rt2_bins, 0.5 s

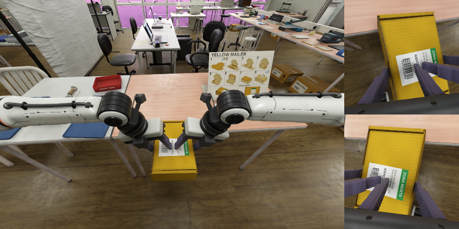R 396 -54 919, 15 31 -94, 7 -95 -30, 65. L 394 46 920, 17 -30 -94, -3 -95 30, 64. Base. Head 0 46. Camera 153 0 1351, 69 0 -72, 0 -100 0

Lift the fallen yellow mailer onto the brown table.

0 128 128 128 128 128 128 131 128 128 128 128 128 128 133 147 128 128 128 128
